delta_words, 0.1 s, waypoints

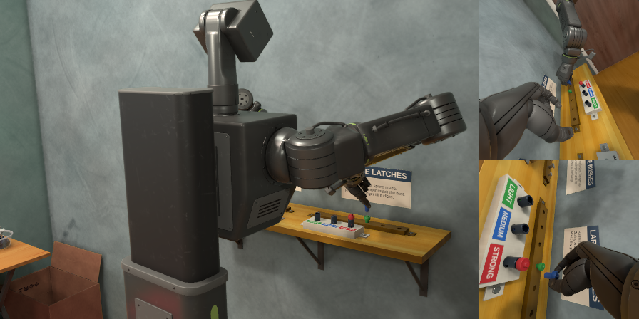R 338 426 1420, 58 81 7, -11 -1 99, 4, tips 13 26 104, 13 52 105, 5 33 72, -8 34 51, -17 33 46. L 113 305 1527, 14 99 -5, -94 14 31, 25, tips 13 -13 104, 13 -65 106, 5 -36 63, -8 -33 55, -18 -33 50. Camera 504, -1 20 98, 100 3 0

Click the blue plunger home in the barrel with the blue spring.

R left 59 up 5 away 3 tipnear 1 close 4t501513496i502488496m500500499r500500500l500500500 L up 1t500500500i500500500m500500500r500500500l501500499
